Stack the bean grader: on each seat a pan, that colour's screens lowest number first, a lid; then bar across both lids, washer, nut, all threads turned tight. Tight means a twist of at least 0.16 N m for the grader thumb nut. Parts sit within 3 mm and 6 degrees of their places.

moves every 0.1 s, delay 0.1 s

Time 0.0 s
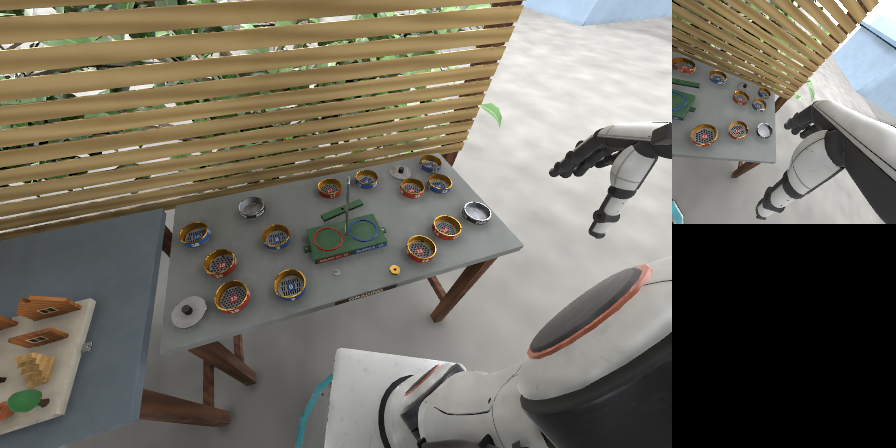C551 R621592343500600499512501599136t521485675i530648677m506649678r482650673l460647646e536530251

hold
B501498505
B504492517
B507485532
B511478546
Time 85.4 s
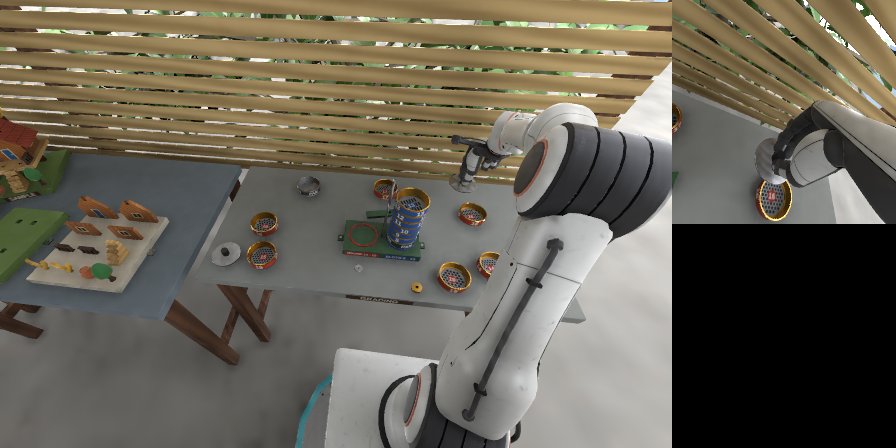C551 R610647420501600501535499594011t522549676i533583678m509580677r486558582l469559574e563544299

R467469472498495501500
R466469473498495501500
R466469473499495501500
R466470472499495501500
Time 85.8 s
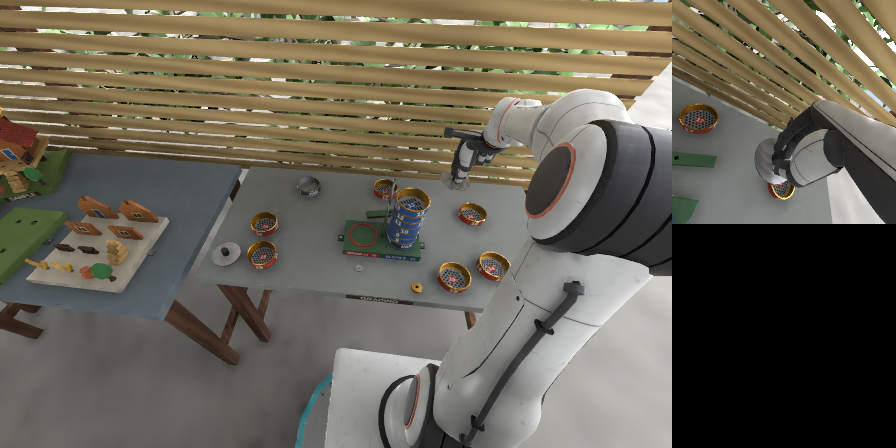C551 R595634409501600501528499596011t522549676i533583678m509581678r485560580l469560572e555535284

R465471471499495501500
R464473471498495501500
R464475471498495501500
R463478470499495501500
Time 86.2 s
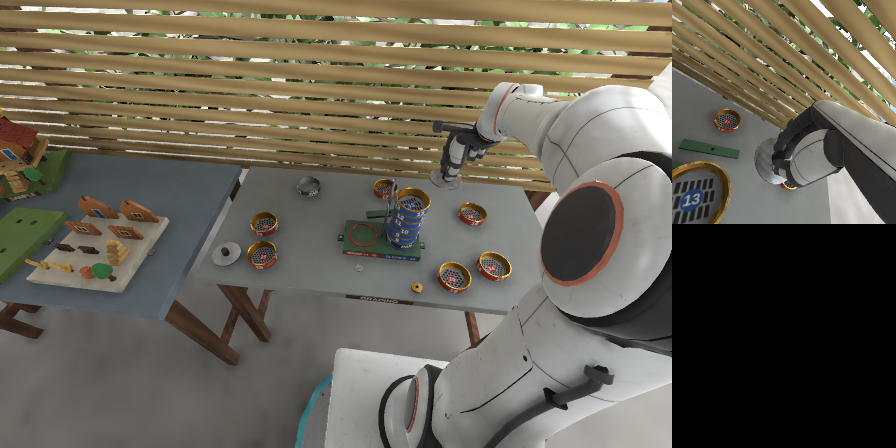C551 R580622397501600501521499598011t522549676i533583678m509581678r485560580l469560572e547530267

R462481470499495501500
R460487470499496501500
R462494471499496501500
R470504477
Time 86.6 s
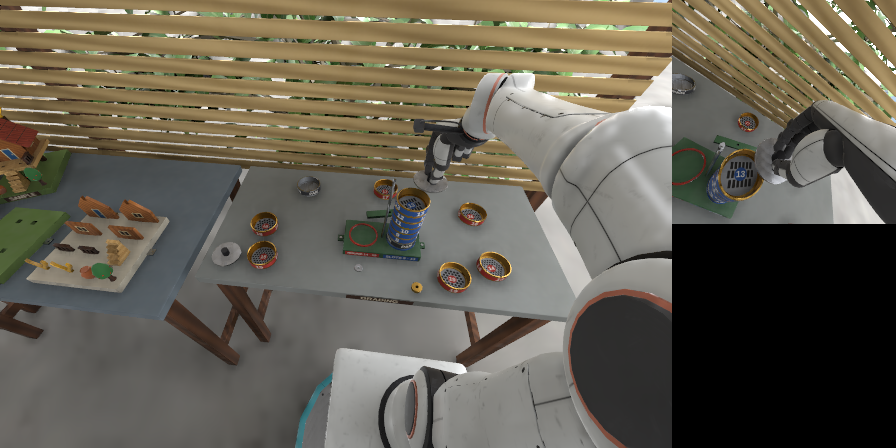C551 R564614384501600501515498599011t522549676i533583678m509581678r485560580l469560572e542530250

R480511485498498501500
R490514493
R497512497
R500506499
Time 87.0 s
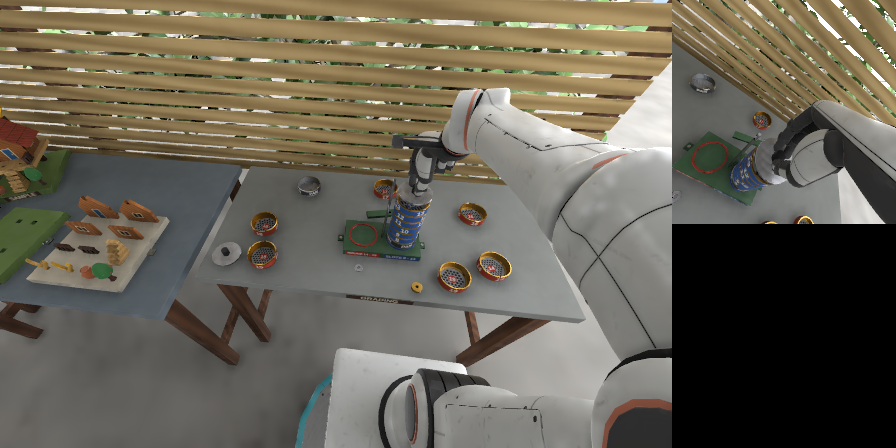C551 R554617377501600500512500599011t522549676i533583678m509581678r485560580l469560572e542530243

R500501500500500501500
R500499500
hold
hold
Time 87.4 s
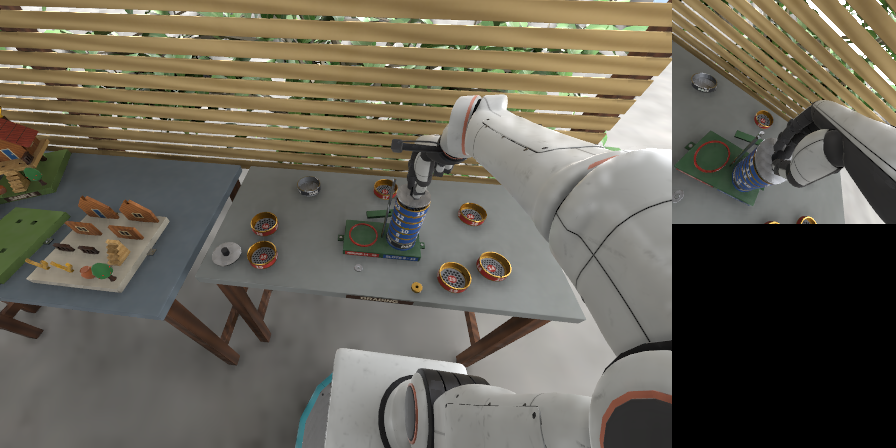C551 R554619377500600500512500599011t522549676i533583678m509581678r485560580l469560572e542530244

hold
R501500499
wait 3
R502504501
R502508502
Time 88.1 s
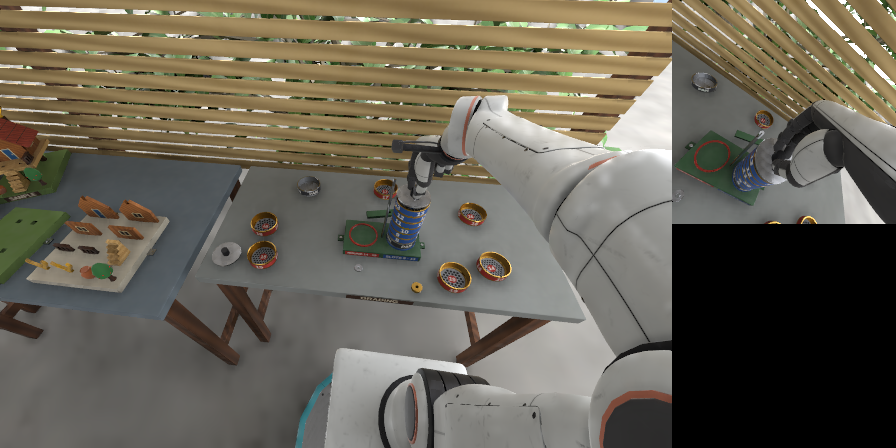C551 R554619377500600500512500599011t522549676i533583678m509581678r485560580l469560572e542530244

R502508501
R501505500
hold
hold
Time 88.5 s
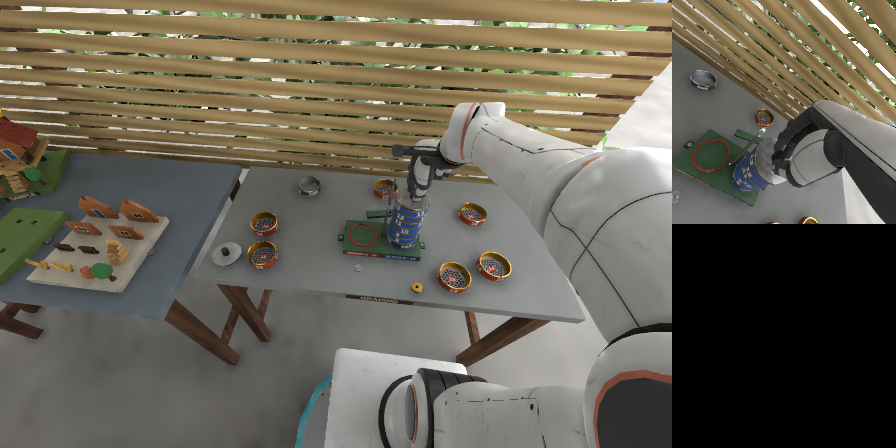C551 R555622378500600500512500599011t522549676i533583678m509581678r485560580l469560572e542530246

hold
hold
R501500500
R501499501
hold
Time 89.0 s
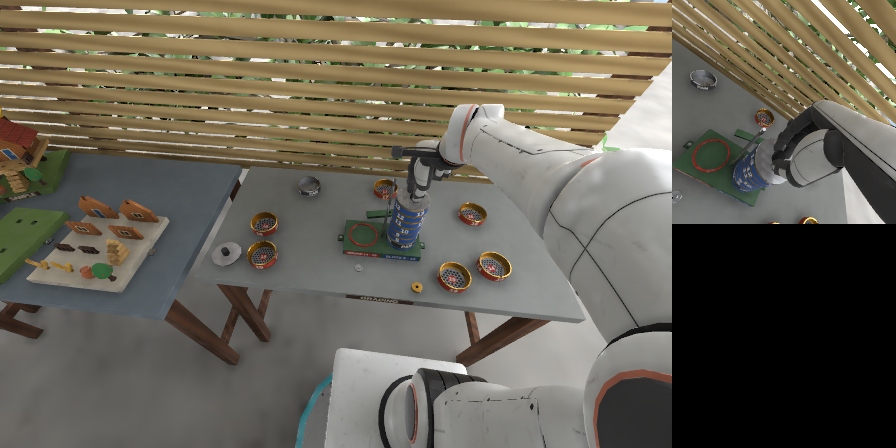C551 R555623378500600500512500599011t522549676i533583678m509580678r485560580l469560572e542530246

hold
hold
Rt501508498i499496499m500496498
R500499500t500499500i500499500m500499500
Ri500501500m500501500
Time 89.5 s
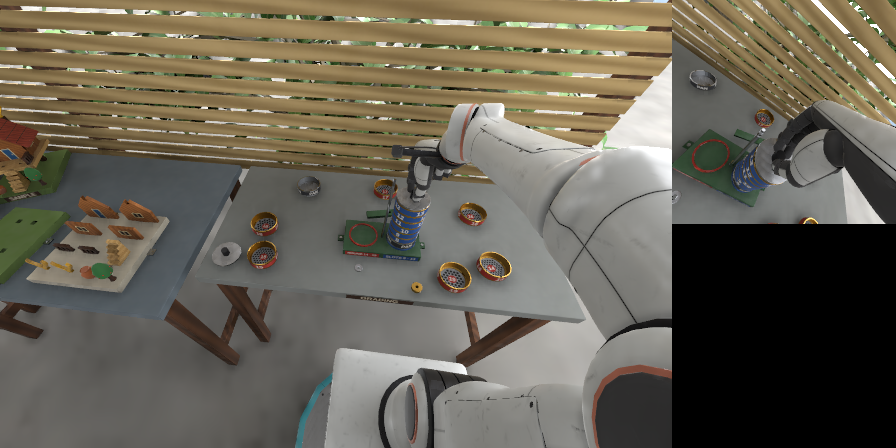C551 R555623378500600500512500599011t522549676i533583678m509581678r485560580l469560572e542530246

Rt500499500i500502500m500502500
Rt500499500i500503500m500503500
Rt500498500i500503500m500503500
Rt500491500i500508500m500511500r500500504l501498504
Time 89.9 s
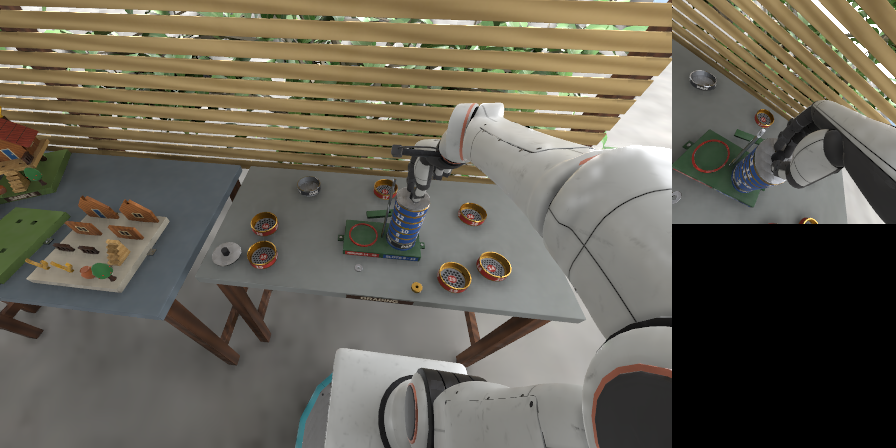C551 R555622378500600500512500599016t522547677i534586678m509583678r485560580l469560572e542530246

R501495499t500487500i500513500m500515500r500498505l500498504
R501489499t500484500i500517500m500518500r501496506l501497508
R498483500t499483500i500518500m500518500r500498508l500499505
R494480501t500483500i500518500m500518500l500500504
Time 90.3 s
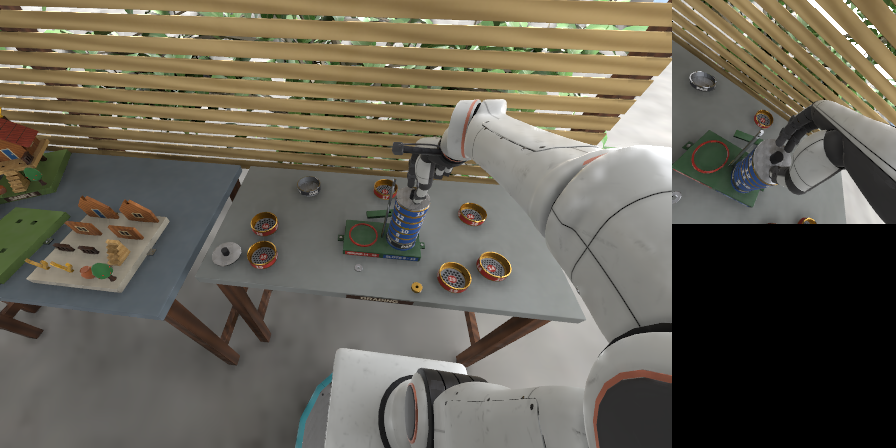C551 R555620378500600500512500599043t522534677i534599678m509598678r486558585l469557577e542530245

R484485504500499499500t500482500i500518500m500518500r500501505l501500502
R470497507t500482500i500518500m500517500r500500503l501500502
R459509513499498498500t500484500i500515500m500515500r500500503l501500502
R455517518499497497500i500508500m500510500l500500502
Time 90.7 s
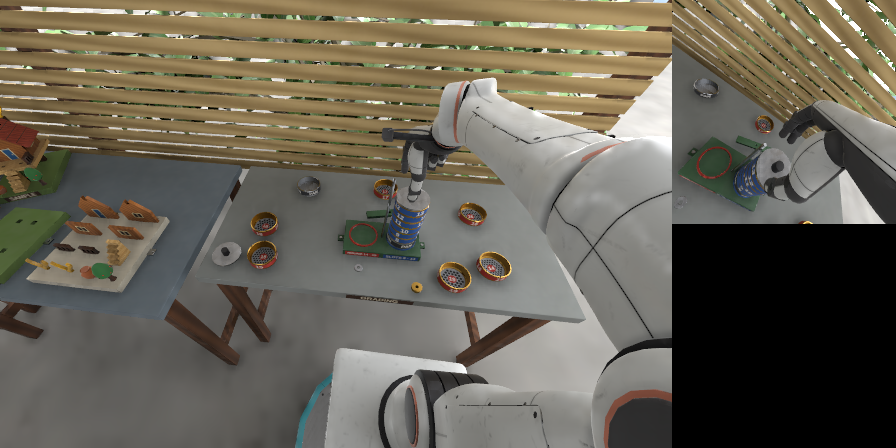C551 R548615380501600500511500599088t521512677i534623678m509621678r486557592l469556582e543530245

R454522523500496497500i500503500l500499502
R458524527500495497500
R461525529500495497500l501499501
R463526531501495496500
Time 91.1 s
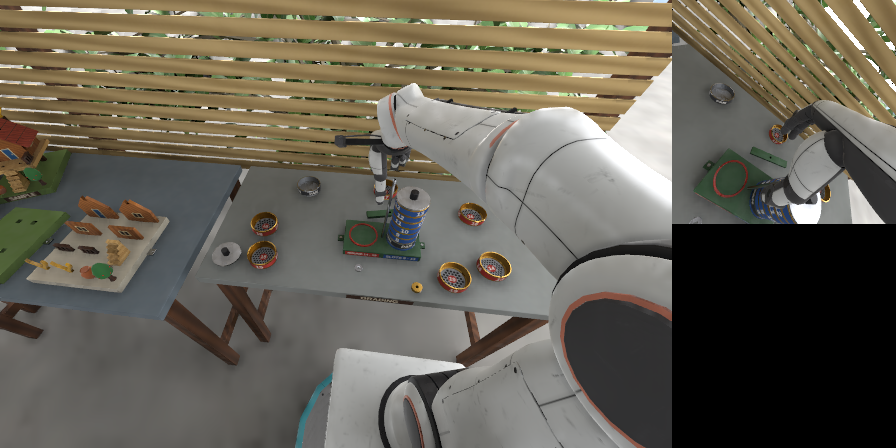C551 R529624390507600499505501600108t521502677i534631678m509631678r486557594l469556584e543530259

R463526532501494496500
R464526533501493496500
R465526534502493496500
R466526534502493496500
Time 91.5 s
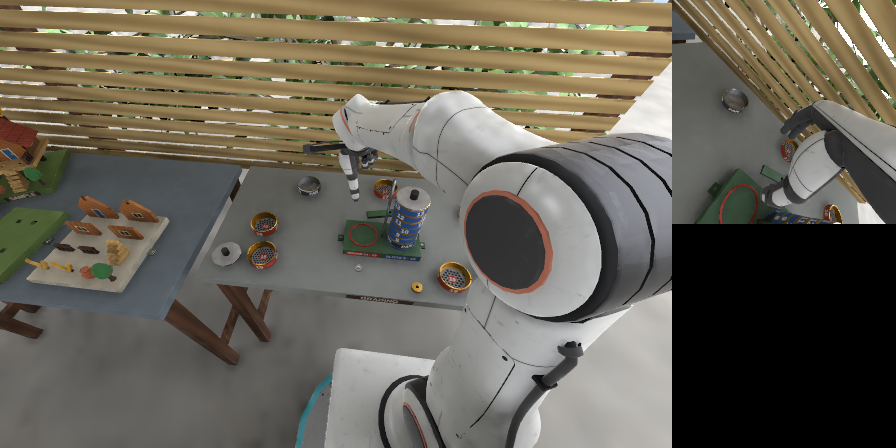C551 R513635404515599499497502600108t521502677i534631678m509631678r486557594l470555585e537533278

R467526533502493496500
R466527534502492496500
R467526534502492497500
R468526534502493497500
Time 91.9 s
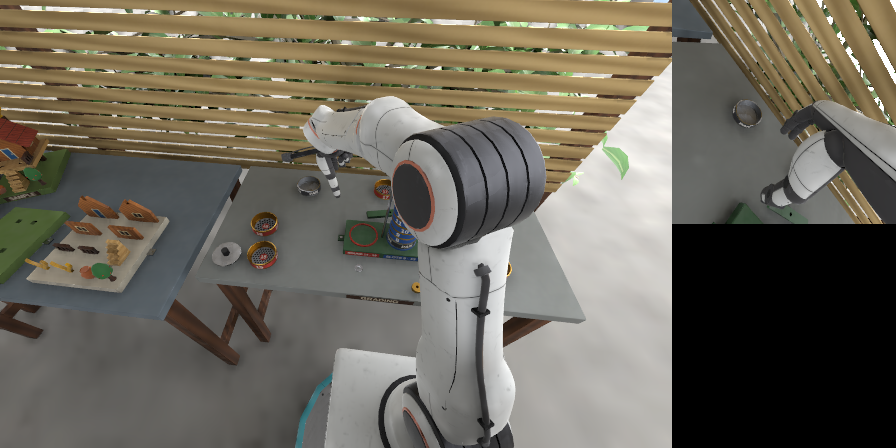C551 R498647419522598501486502599108t521502677i534631678m509631678r486557594l470555585e528541297

R467526534503492498500
R468526533503492498500
R471524532502493499500
R474521528502494500500
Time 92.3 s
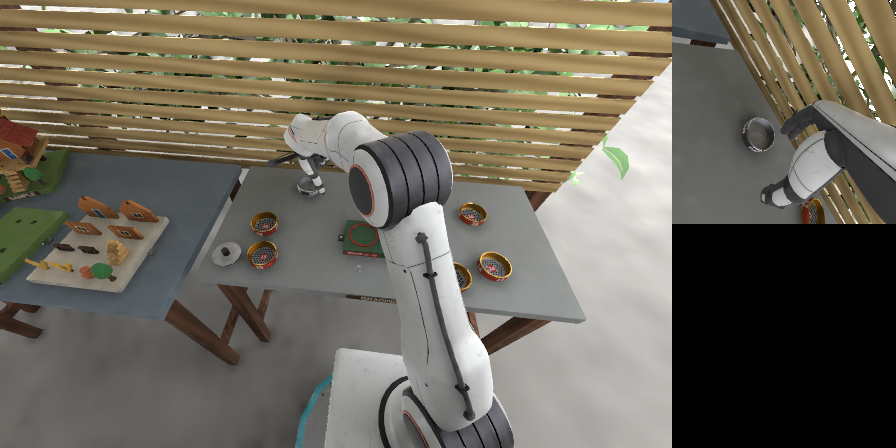C551 R483659434526596505475502597108t521502677i534631678m509631678r486557594l470555585e519555312

R481516522502495500500
R488510515502496501500
R495504508
hold
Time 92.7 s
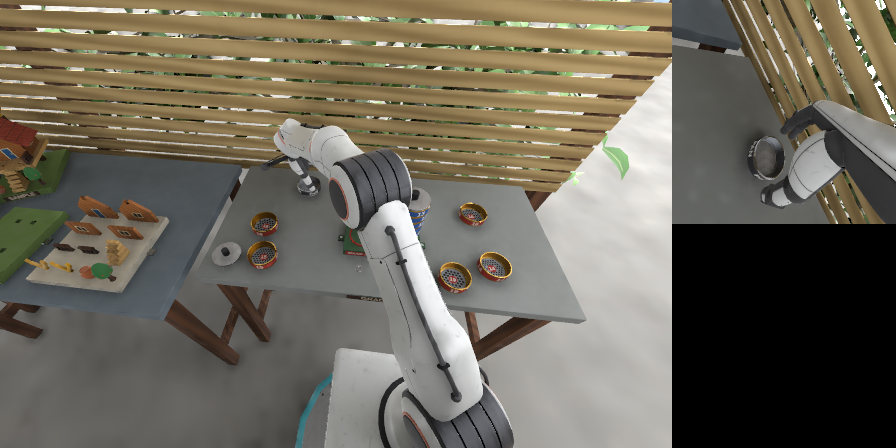C551 R474667443527596507468502595108t521502677i534631678m509631678r486557594l470555585e514566321

hold
hold
hold
hold
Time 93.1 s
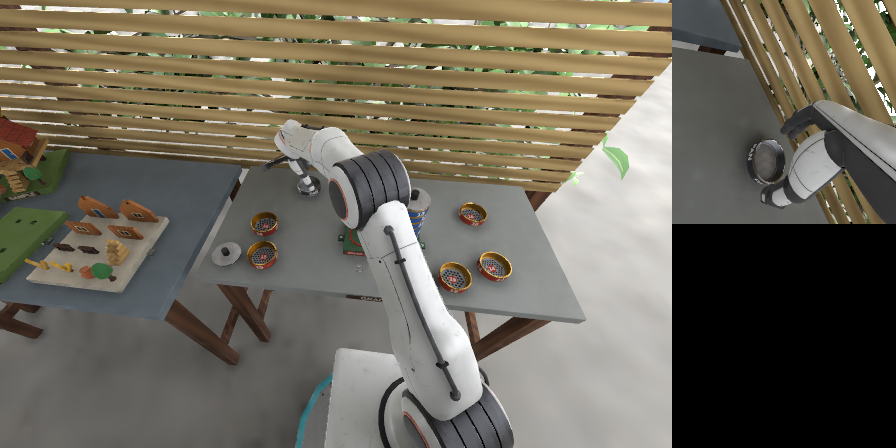C551 R473667445526596509468500595108t521502677i534631678m509631678r486557594l470555585e514567321

hold
R501498499
R501497499
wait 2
R501499499
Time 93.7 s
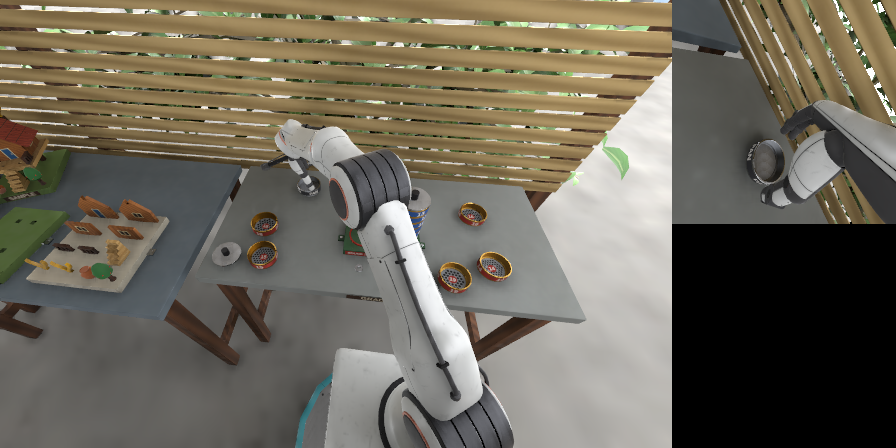C551 R473667445526596509468500595108t521502677i534631678m509631678r486557594l470555585e514567321

R501500499t500501500i500498500m500497500
R502506500t500504500i500495500m500495500
R502512500
R502517500t500504500i500495500m500495500
R502519500t500503500i500495500m500495500
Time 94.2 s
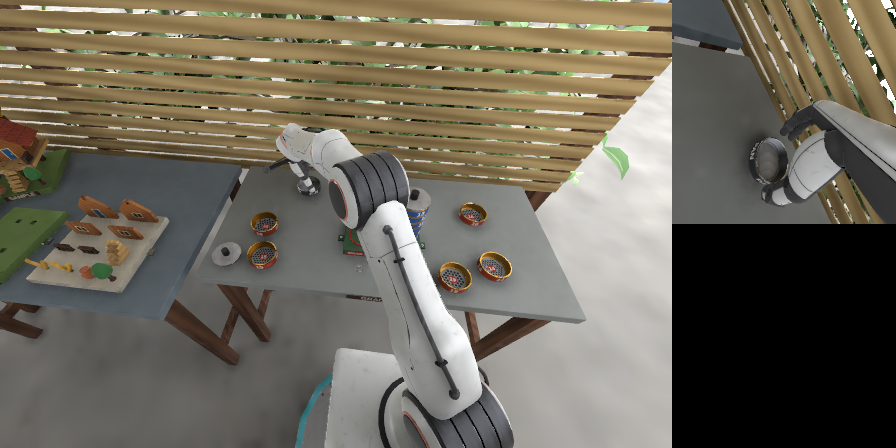C551 R474671445526596509468500595100t522505677i534626678m509626678r486557594l470555585e513568322

R502516499t500503500i500495500m500495500
R501510499t500503500i500495500m500495500
R500503499t500504500i500495500m500495500
Rt500504500i500495500m500495500
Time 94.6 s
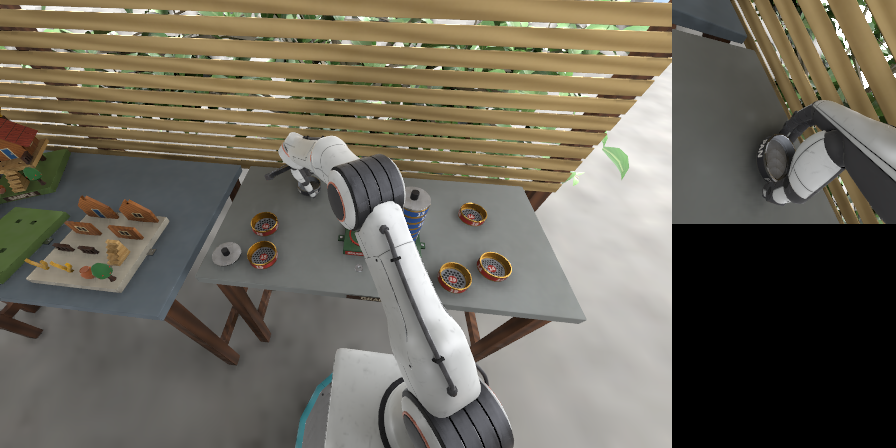C551 R474677445526596509468500595090t522508677i534620678m509620678r486557594l470555585e513571323

R501499499t500504500i500495500m500495500
Ri500498500m500498499
Rt500515500i499494500m500494499r500501496l500501497
Rt501526498i499489499m500489498r500500496l501500496
R501497499t501529498i499487499m500487498r500500496l501501496
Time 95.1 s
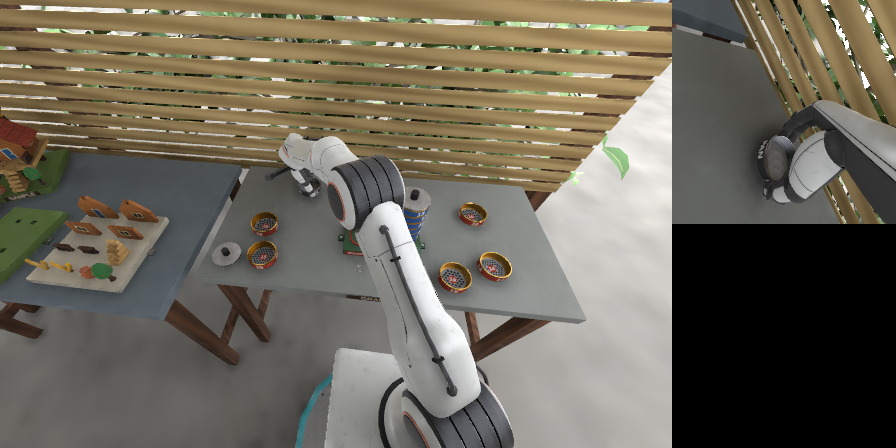C551 R474677445526596509468500595085t521511677i533617678m509618678r486558592l470556583e513571324

R501492499t502529497i499485498m500485497r500500496l501501496
R502485498m500484497r500500496
R507476490500502500500i499485499r500501496l500501497
R514470481500504500500t501529497r500501496l500501497
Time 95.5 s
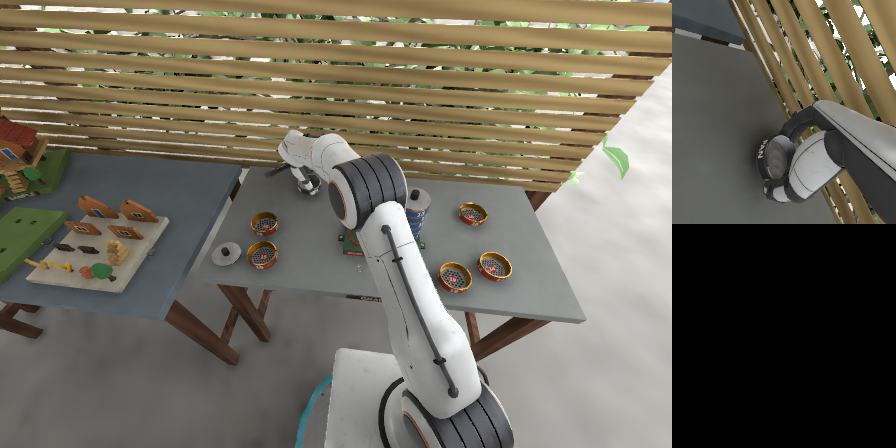C551 R475673444526596509468500595083t522512677i534616678m509617678r486557587l470557578e513569323

R522471470500506500500
R528477463500507500500m499485497r500501496l500501497
R530482459499508499500
R532484458499509499500r499501497l500501497
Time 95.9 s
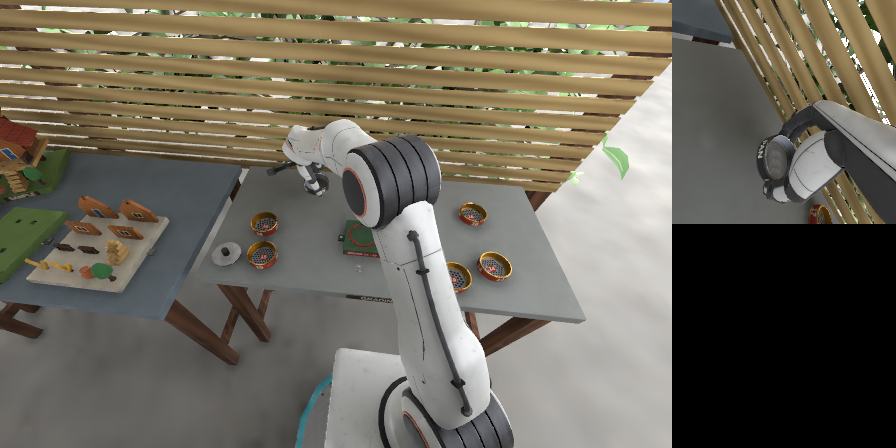C551 R484663431526596508476499597083t522512677i534616678m509617678r486558583l469558575e518555312

R532486457499509499500
R533487457498509499500r499502498
R533487457498509499500
R532488457498509500500
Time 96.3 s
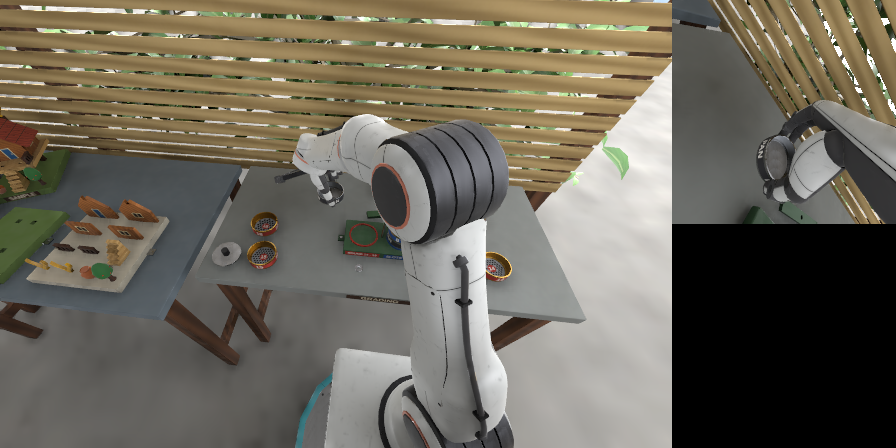C551 R498657413527596504489499599083t522512677i534616678m509617678r486560580l469559572e525543298

R532489457498509500500
R533490457499509499500
R532493458499509499500
R531498459498509499500
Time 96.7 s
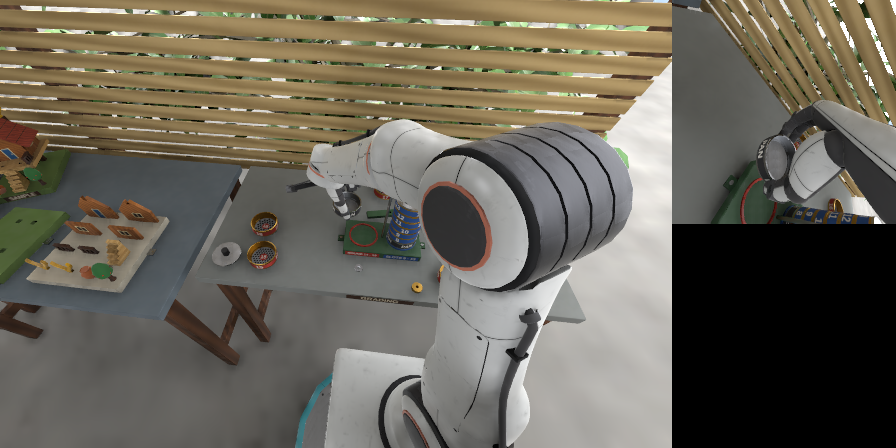C551 R511652395527596501502498600083t522512677i534616678m509617678r485560580l469559572e532534282

R524506468498507499500
R517513477498505499500
R509515488
R504512496499501499500
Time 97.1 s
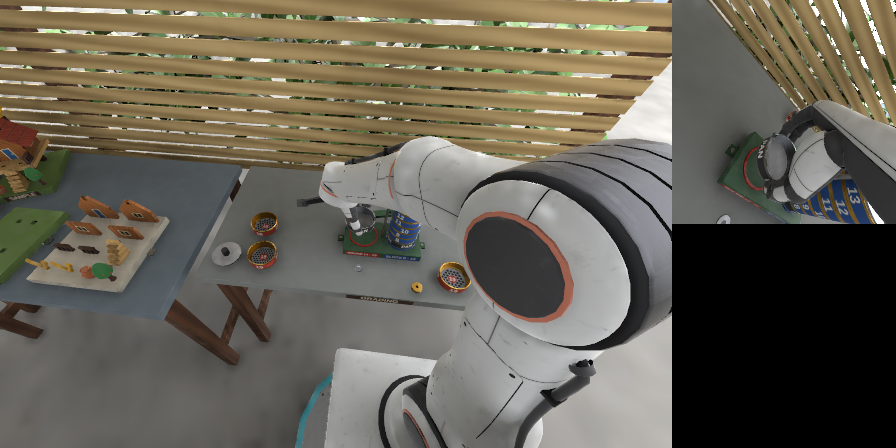C551 R520656383527596497511500599083t522512677i534616678m509617678r485560580l469559572e536531273

R501506499
hold
R501499499
hold
hold
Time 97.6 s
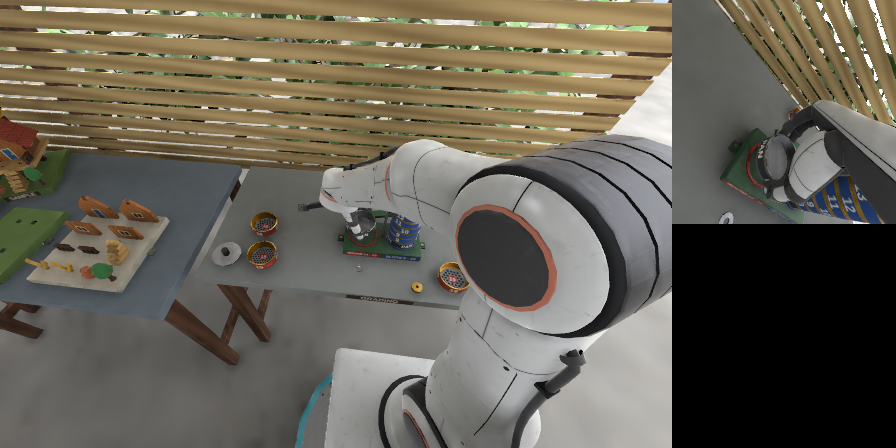C551 R521658382528596497511500599083t522512677i534616678m509617678r485560580l469559572e536532275

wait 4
R503504500
R506509500501500501500
R507515499
R507517499501500502500
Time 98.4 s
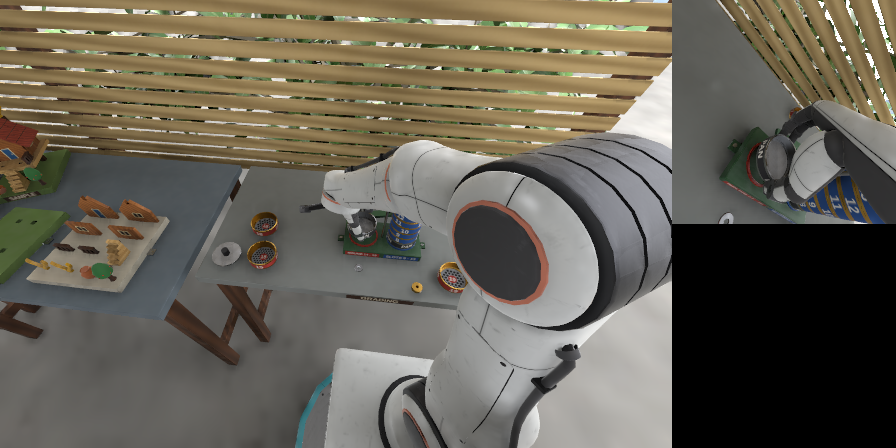C551 R522660383527596497511500599083t522512677i534616678m509617678r485560580l469559572e536532276

R505517500
R504513500
R502510499501500500500
R501506499
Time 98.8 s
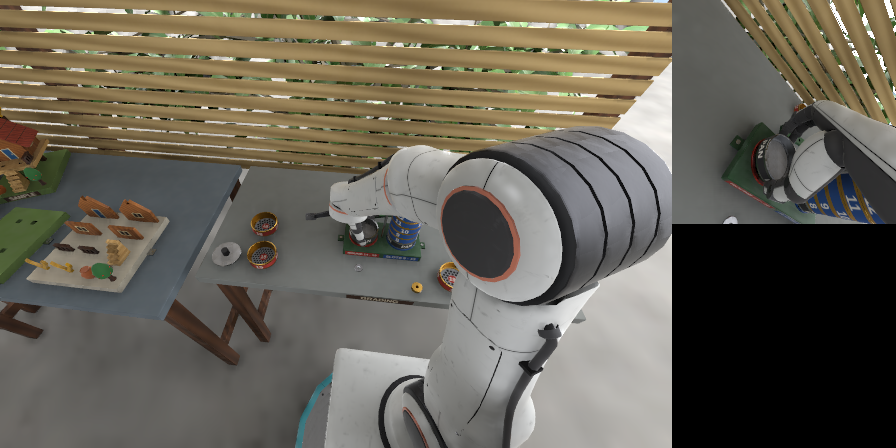C551 R524668383526597498511500599083t522512677i534616678m509617678r485560580l469559572e535533280

R500503499
hold
R501501499
hold
Rt501522498i498489499m501489498
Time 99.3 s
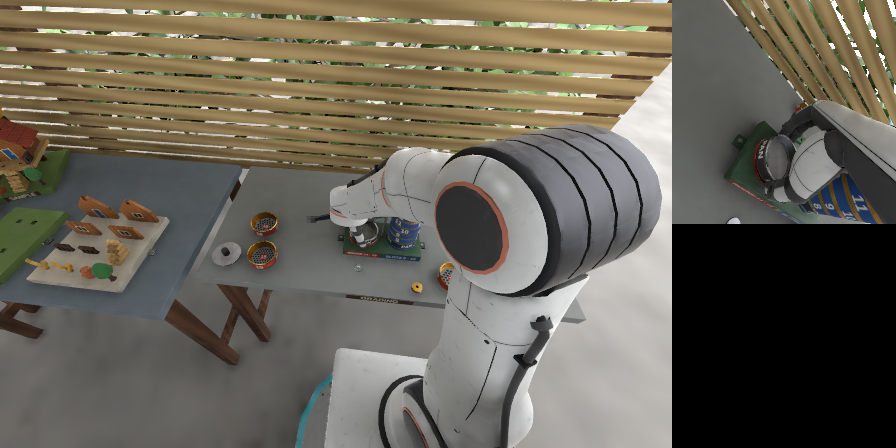C551 R524669383526597498511499599083t521512677i534616678m508617678r485560580l469559572e534534281

Rt500507500i499496500m500496500
R501500499t500499500i500501500m500501500
Rt500499500
Rt500499500i500502500m500502500
Rt500498500i500502500m500502500
Rt500495500i500507500m500507500r500499502l500499502
R501499499t501490500i500513500m500512500r501496504
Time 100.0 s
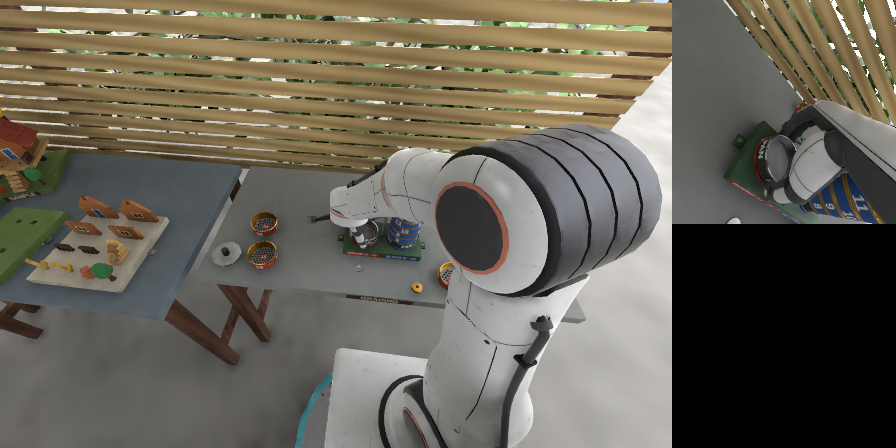C551 R524670383526597498511499599089t520509677i534619678m509620678r485560580l469559572e534534281

Rt501493500i500511500m500510500r500498508l501497507
Rt501498500r500499506l501498505
R501493499t500501500i500501500r500500504l502497505
R500485499r500500503l501498504
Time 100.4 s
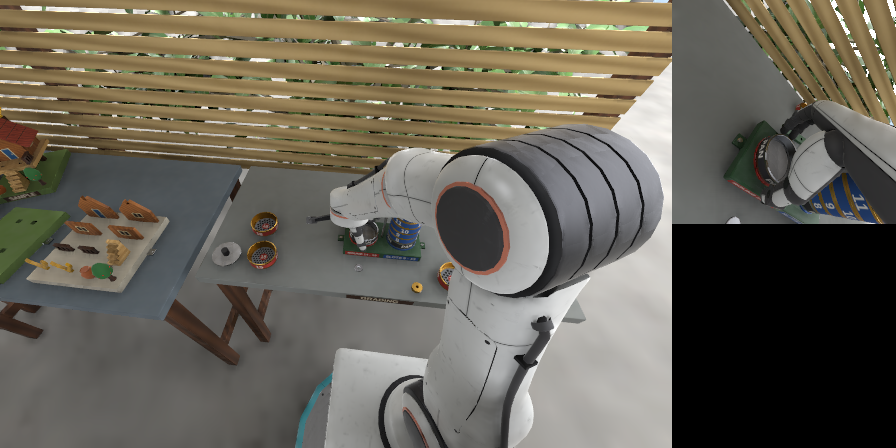C551 R524670383526597498511499599109t521501677i534631678m509631678r486557587l469556578e534534281

R496477497r500500503
R491474493r500500503l500500503
R485478481500502500500r500500503
R482484468500505500500r500500503l500501502
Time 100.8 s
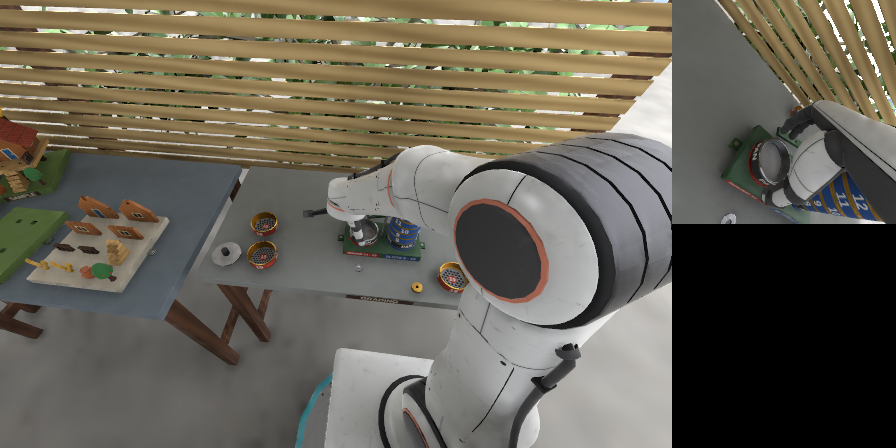C551 R522661381525597499511498599108t521502677i534631678m509631678r486557591l470554582e536532274

R490490457499510500500
R502494450499513500500
R514498449498516500500
R522500452498518500500
